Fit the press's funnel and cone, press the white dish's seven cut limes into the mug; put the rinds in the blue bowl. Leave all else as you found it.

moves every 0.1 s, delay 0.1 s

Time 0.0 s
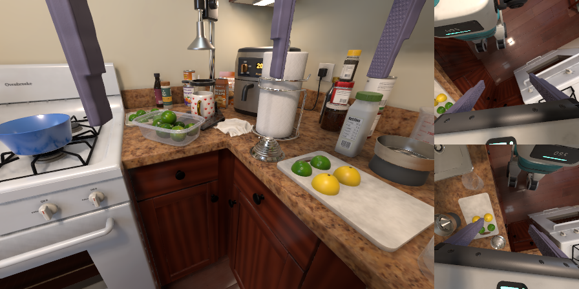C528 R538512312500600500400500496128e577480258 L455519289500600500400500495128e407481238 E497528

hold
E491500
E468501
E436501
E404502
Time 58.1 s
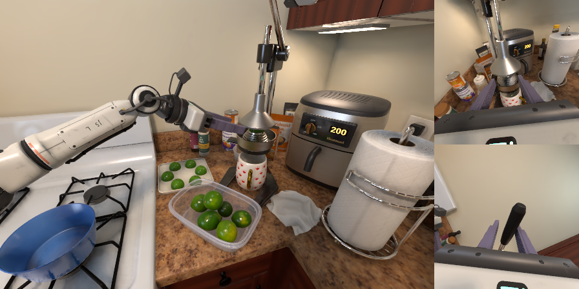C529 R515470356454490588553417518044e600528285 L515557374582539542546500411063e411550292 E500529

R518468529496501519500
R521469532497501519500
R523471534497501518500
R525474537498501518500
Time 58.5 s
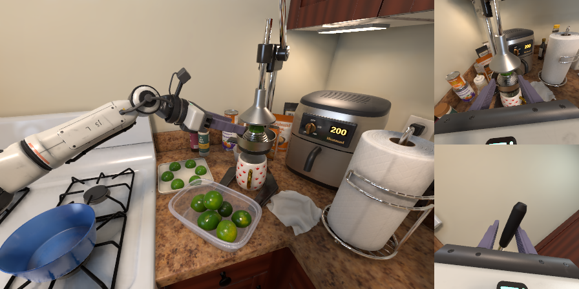C529 R523456369460484590574436522044e594526287 L515557374582539542546500411063e411550292 E500529

R527477540498501519500
R528481541499501518500
R529484542500501517500 L502501501
R529489542500501517500 L513503506
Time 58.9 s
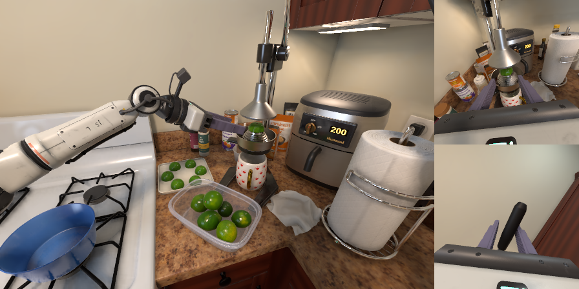C529 R535447387466477591588458523044e587523289 L515557374582539542546500411063e411550292 E500529

R529493541500500516500 L525505512
R525497534500500513500 L534506517
R519500525501501510500 L536506518
R510499513501501506500 L530505515
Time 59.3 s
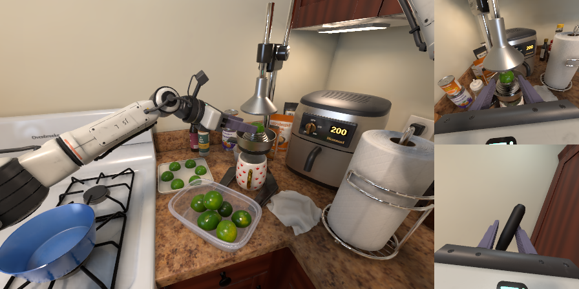C529 R547446403471471591595478523044e579520290 L527559380582539541545500411063e422550295 E500529

R503498504 L521503511
L511501506
L504501503
hold
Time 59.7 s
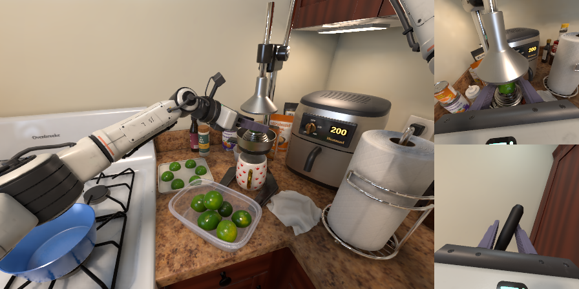C529 R548445405472469591596481523044e577518291 L535560384582539541545500411063e435549298 E500529

hold
hold
hold
hold
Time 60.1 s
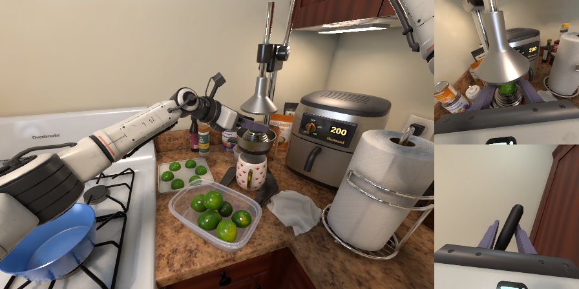C529 R548445405473469591596481522044e577518291 L535560384582539542545500411063e436549298 E500529

hold
hold
hold
hold
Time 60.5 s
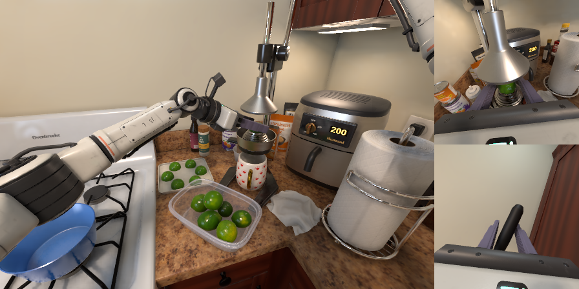C529 R548445405473469591596481522044e577518291 L535560384582539542545500411063e435549298 E500529

hold
hold
hold
hold
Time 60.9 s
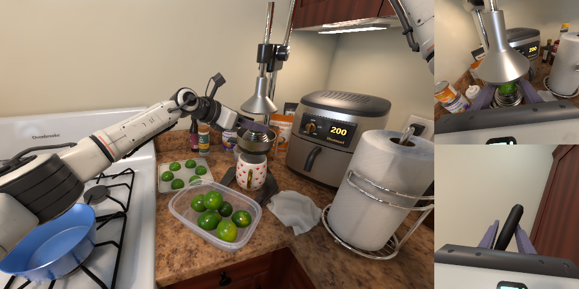C529 R548445405473469591596481522044e577518291 L535560384582539542545500411063e435549298 E500529

hold
hold
hold
hold
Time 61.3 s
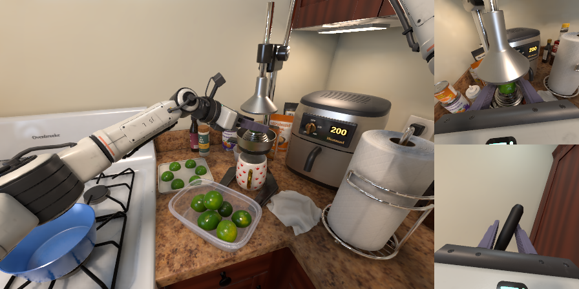C529 R548445405473469591596481522044e577518291 L535560384582539542545500411063e435549298 E500529

hold
hold
hold
hold
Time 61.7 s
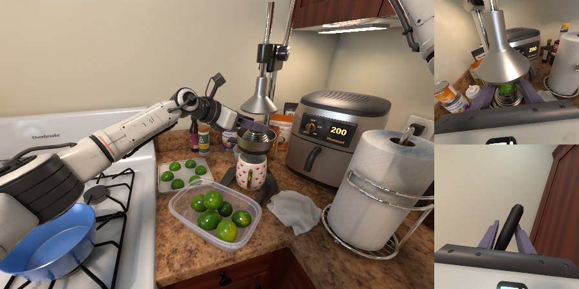C529 R549445405473469591596481522044e577518291 L535560384582539542545500411063e435549298 E500529

hold
hold
hold
hold
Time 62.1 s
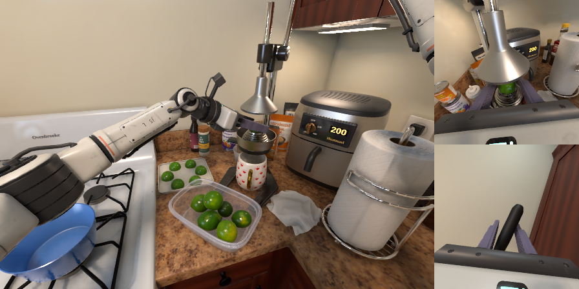C529 R549445405473469591596481522044e577518291 L535560384582539542545500411063e435549298 E500529

hold
hold
hold
hold
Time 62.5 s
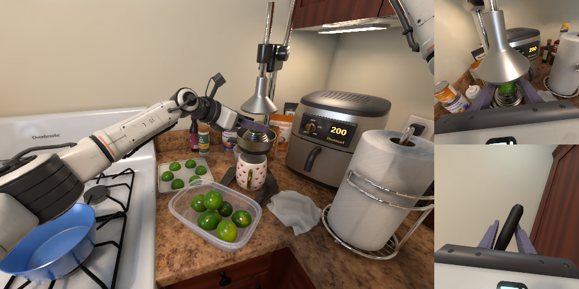C529 R549445405473469591596481522044e577518291 L535560384582539542545500411063e435549298 E500529

hold
hold
hold
hold
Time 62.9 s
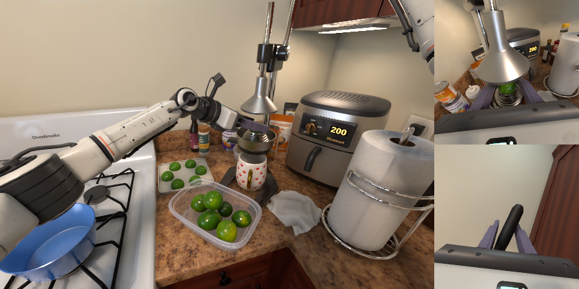C529 R549445405473469591596481522044e577518291 L535560384582539542545500411063e435549298 E500529

hold
hold
hold
hold
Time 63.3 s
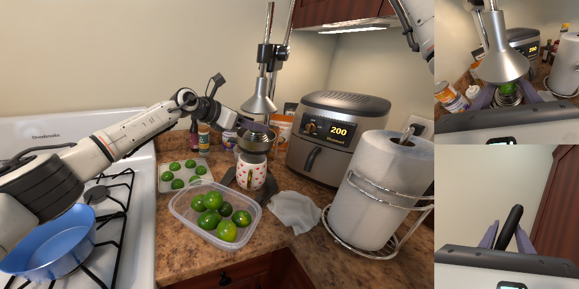C529 R549445405473469591596481522044e577518291 L535560384582539542545500411063e435549298 E500529

hold
hold
hold
hold
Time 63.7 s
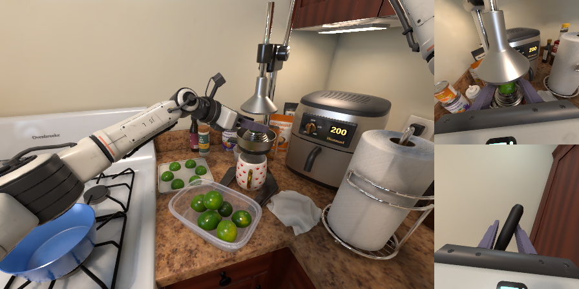C529 R549445405473469591596481522044e577518291 L535560384582539542545500411063e435549298 E500529

hold
L500500500500500500497
hold
hold
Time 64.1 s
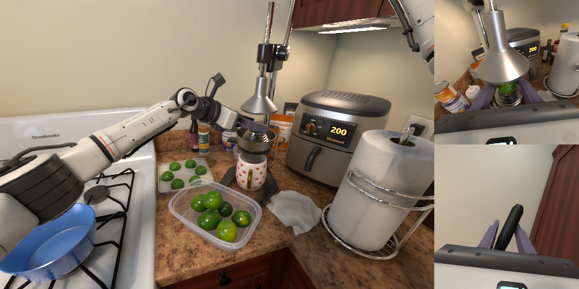C529 R549445405473469591596481522044e577518291 L535560384582539542545500411061e435549298 E500529

L500500500500500500497
hold
L500500500500500500497
hold
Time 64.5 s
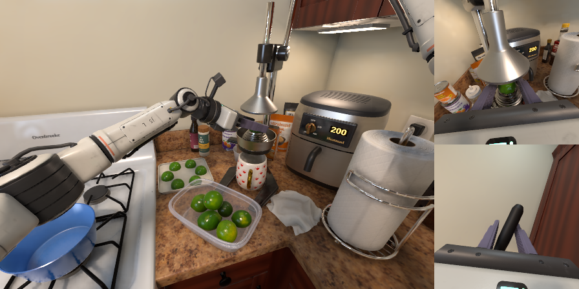C529 R549445405473469591596481522044e577518291 L535560384582539542545500411055e435549298 E500529

L500500500500500500497
hold
L500500500500500500497
hold
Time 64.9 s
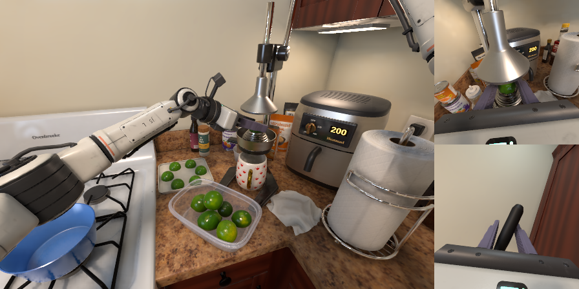C529 R549445405473469591596481522044e577518291 L535560384582539542545500411049e435549298 E500529

L500500500500500500497
hold
L500500500500500500497
hold
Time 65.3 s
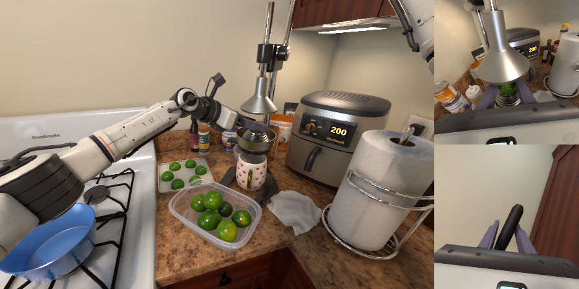C529 R549445405473469591596481522044e577518291 L535560384582539542545500411046e435549298 E500529

hold
L496497497
L486490492
L474486487
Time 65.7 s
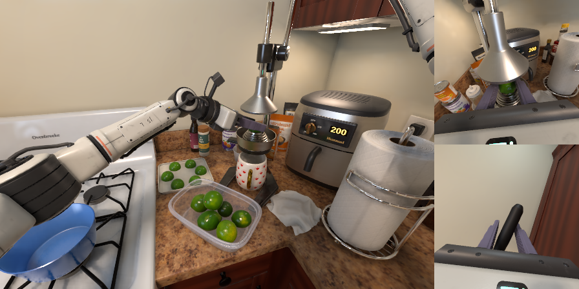C529 R549445405473469591596481522044e577518291 L534559383582539542546500411045e434549297 E500529

L461490481
L453495476
L451500474499498501500
L452504474497496503500
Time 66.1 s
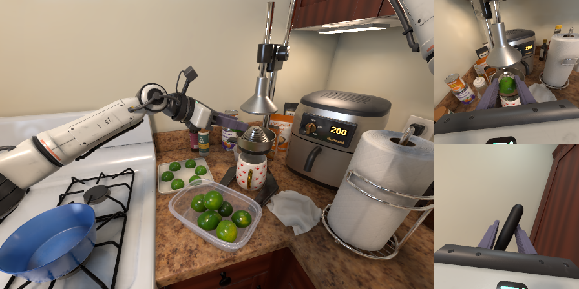C529 R548445405473469591596481522044e577519291 L516556375581539543547500412045e415549294 E500529

L453508473496495504500e453493475
L454511473497495504500e456494472
L454513472497495504500e459497469
L454515472497495504500e462500467
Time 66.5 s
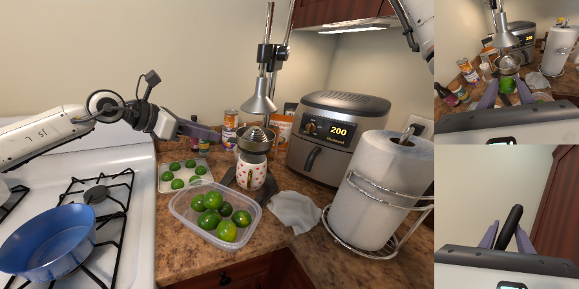C529 R549445405473469591596481522044e577518291 L495560363575545548554499416045e394547283 E500529

L454515472497495503500e465500465
L454514472497496503500
L454513471496496503500
L454513471497496503500
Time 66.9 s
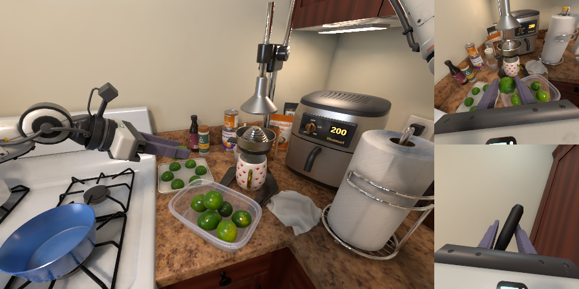C529 R548445405473469591596481522044e577518291 L475566351569551551560499420045e378547266 E500529

L454513472497496503500
L454512471497496503500
L454511471497496503500
L454510472497496503500
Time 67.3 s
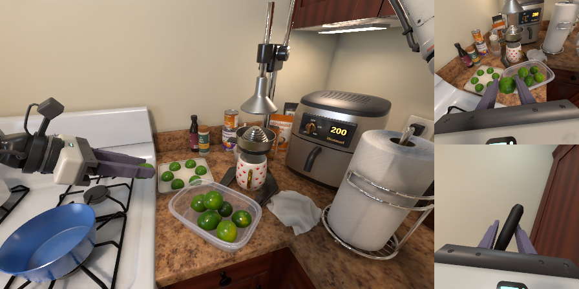C529 R548445405473469591596481522044e577519291 L455571338563555554566498425045e367548246 E500529

L453509472497496504500
L453508472497495504500
L453508472497495503500
L453509472497495503500
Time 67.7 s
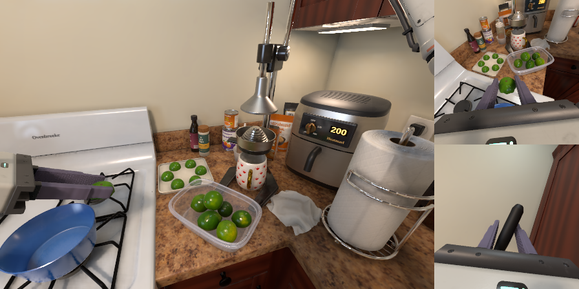C529 R548445405473469591596481522044e577519291 L434575325556561556571499430045e362546224 E500529

L453512473497495504500e504497455
L460519478497495504500e505501464
L477531490497495503500
L493542500498497502500
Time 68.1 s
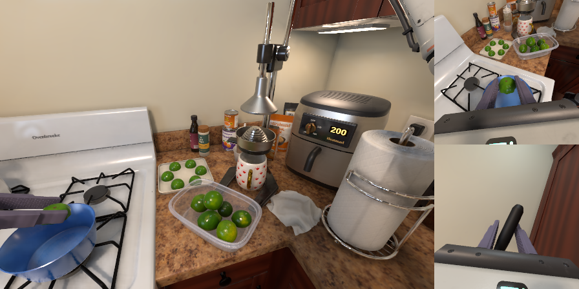C529 R548445405473469591596481522044e577519291 L416582315549565558577500436045e364545204 E500529

L501545505
L504541506
L504534505
L503524504
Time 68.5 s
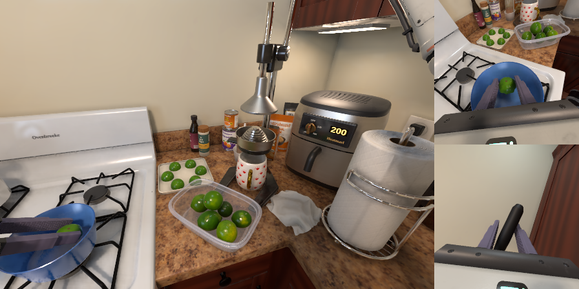C529 R549445405473469591596481522044e577519291 L416601317547566558578500437045e364544206 E500529

L501511502
hold
hold
hold
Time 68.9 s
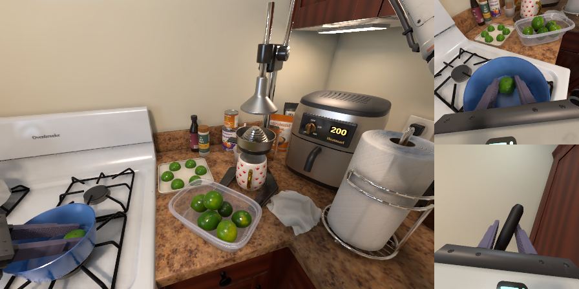C529 R549445405473469591596481522044e577519291 L417605317547567558578500437045e363544208 E500529

hold
hold
hold
hold
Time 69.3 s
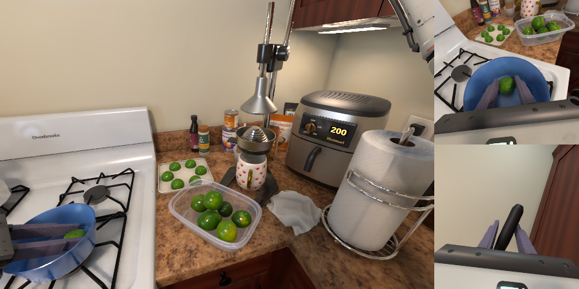C529 R549445405473469591596481522044e577519291 L417605317547567558578500437045e363544208 E500529

hold
hold
hold
hold
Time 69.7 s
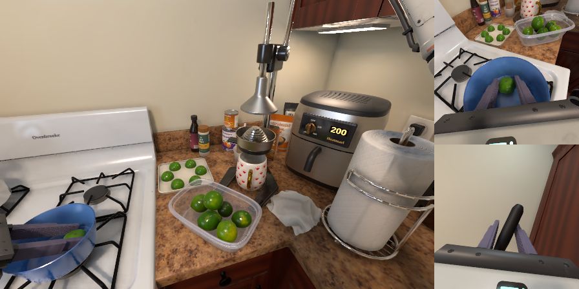C529 R549445405473469591596481522044e577519291 L417605317547567558578500437045e363544208 E500529

hold
hold
hold
hold
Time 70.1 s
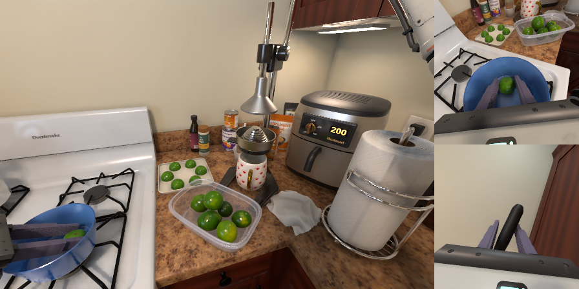C529 R549445405473469591596481522044e577519291 L417605317547567558578500437045e363544208 E500529

hold
hold
hold
hold
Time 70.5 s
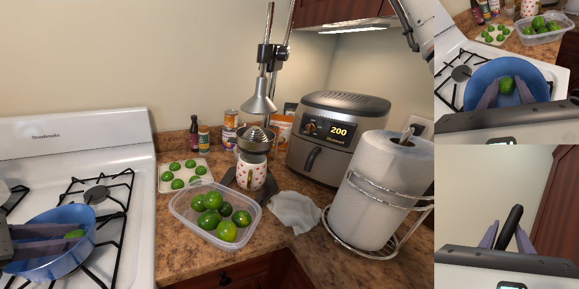C529 R549445405473469591596481522044e577519291 L417605317547567558578500437045e363544208 E500529

hold
hold
hold
hold
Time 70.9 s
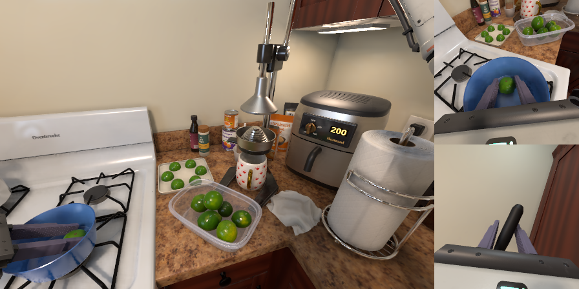C529 R549445405473469591596481522044e577519291 L417605317547567558578500437045e363544208 E500529

hold
hold
hold
hold
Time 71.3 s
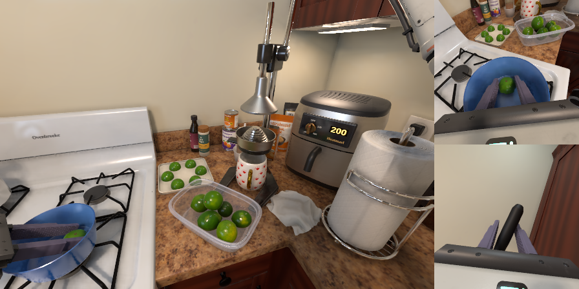C529 R549445405473469591596481522044e577519291 L417605317547567558578500437045e363544208 E500529

hold
hold
hold
hold
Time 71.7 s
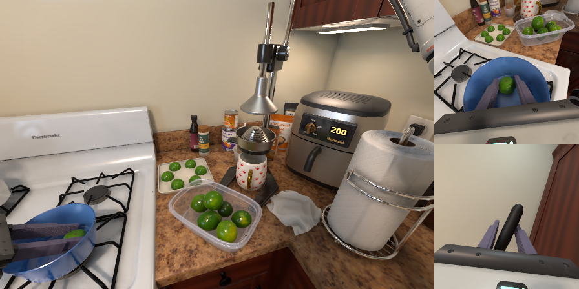C529 R549445405473469591596481522044e577519291 L417605317547567558578500437045e363544208 E500529

hold
hold
hold
hold
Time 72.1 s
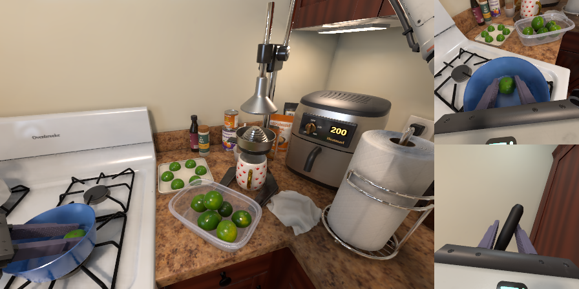C529 R549445405473469591596481522044e577519291 L417605317547567558578500437045e363544208 E500529

hold
hold
hold
hold
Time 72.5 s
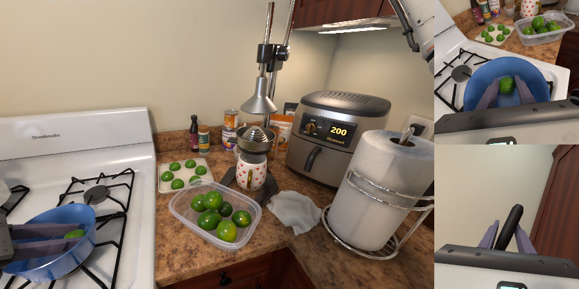C529 R549445405473469591596481522044e577519291 L417605317547567558578500437045e363544208 E500529

hold
hold
hold
hold
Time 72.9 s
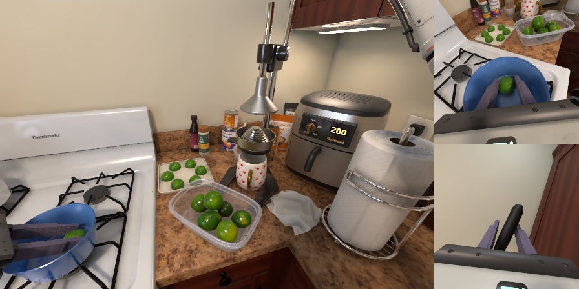C529 R549445405473469591596481522044e577519291 L417605317547567558578500437045e363544208 E500529

hold
hold
hold
hold
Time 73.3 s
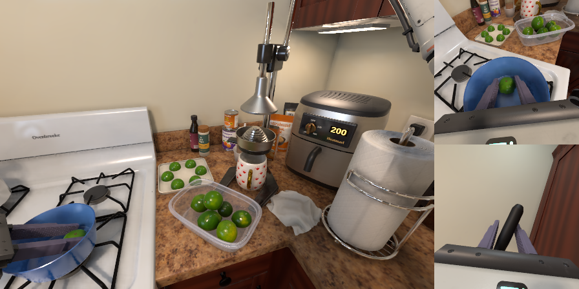C529 R549445405473469591596481522044e577519291 L417605317547567558578500437045e363544208 E500529

hold
hold
hold
hold
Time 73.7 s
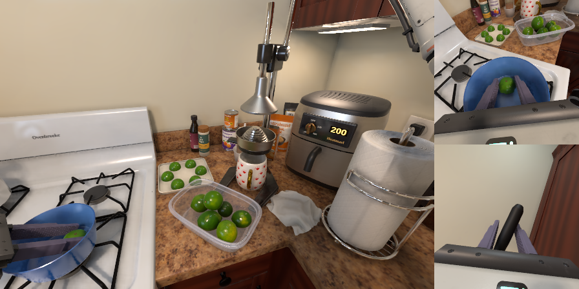C529 R549445405473469591596481522044e577519291 L417605317547567558578500437045e363544208 E500529

hold
hold
hold
hold
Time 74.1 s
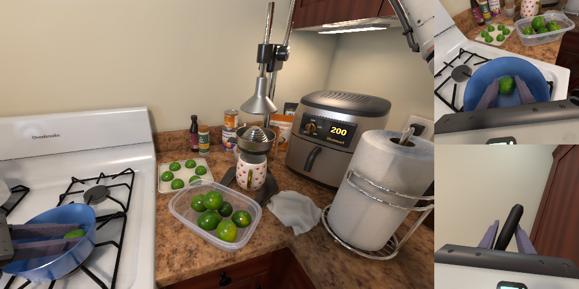C529 R549445405473469591596481522044e577519291 L417605317547567558578500437045e363544208 E500529

hold
hold
hold
hold
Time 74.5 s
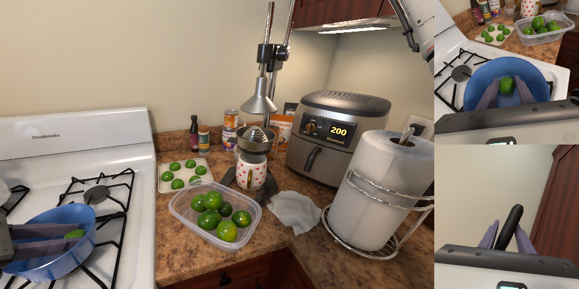C529 R549445405473469591596481522044e577519291 L417605317547567558578500437045e363544208 E500529

hold
hold
hold
hold
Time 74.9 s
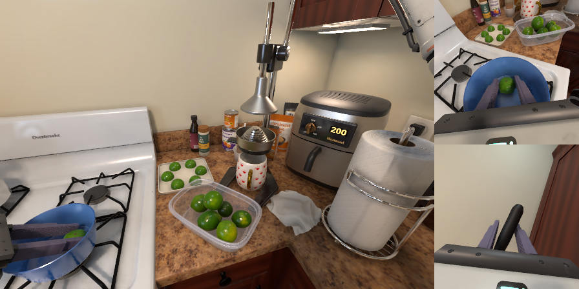C529 R549445405473469591596481522044e577519291 L417605317547567558578500437045e363544208 E500529

hold
hold
hold
hold
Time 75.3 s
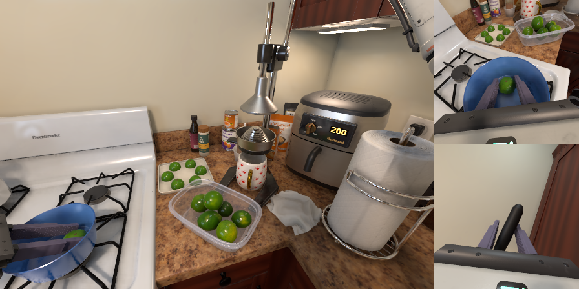C529 R549445405473469591596481522044e577519291 L417605317547567558578500437045e363544208 E500529

hold
hold
hold
hold
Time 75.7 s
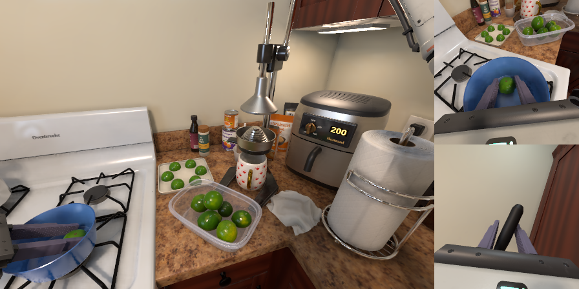C529 R549445405473469591596481522044e577519291 L417605317547567558578500437045e363544208 E500529

hold
hold
hold
hold
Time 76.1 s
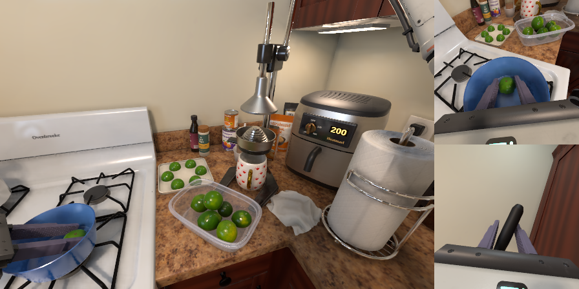C529 R549445405473469591596481522044e577519291 L417605317547567558578500437045e363544208 E500529

hold
hold
hold
hold
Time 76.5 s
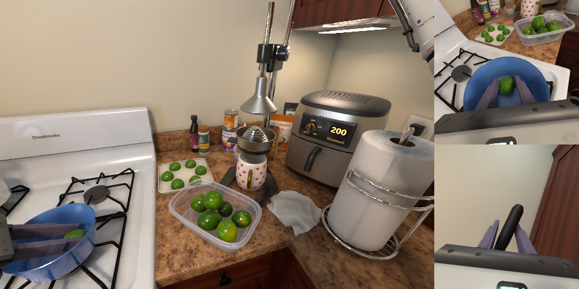C529 R549445405473469591596481522044e577519291 L417605317547567558578500437045e363544208 E500529

hold
hold
hold
hold
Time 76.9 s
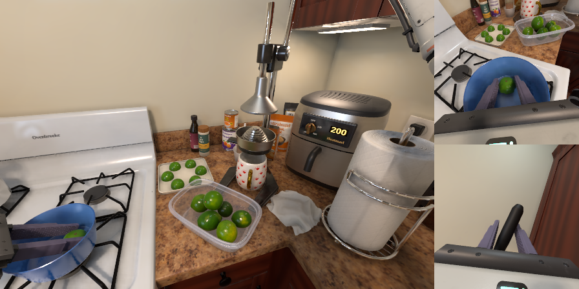C529 R549445405473469591596481522044e577519291 L417605317547567558578500437045e363544208 E500529

hold
hold
hold
hold
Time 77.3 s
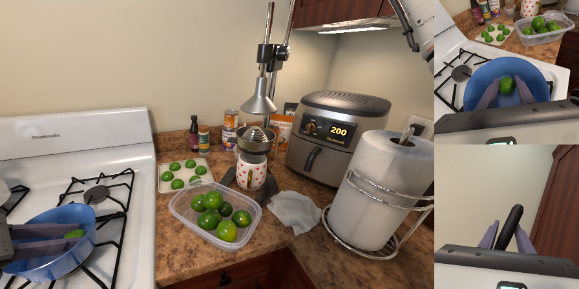C529 R549445405473469591596481522044e577519291 L417605317547567558578500437045e363544208 E500529

hold
hold
hold
hold
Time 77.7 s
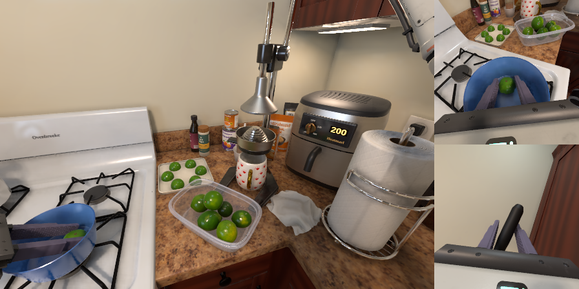C529 R549445405473469591596481522044e577519291 L417605317547567558578500437045e363544208 E500529

hold
hold
hold
hold
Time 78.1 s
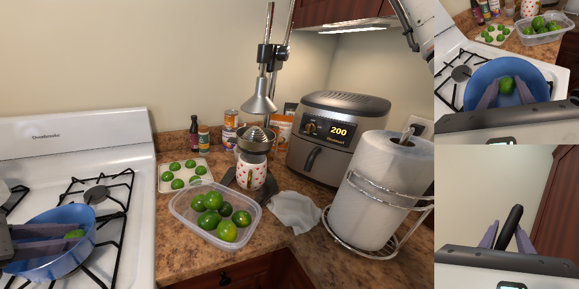C529 R549445405473469591596481522044e577519291 L417605317547567558578500437045e363544208 E500529

hold
hold
hold
hold
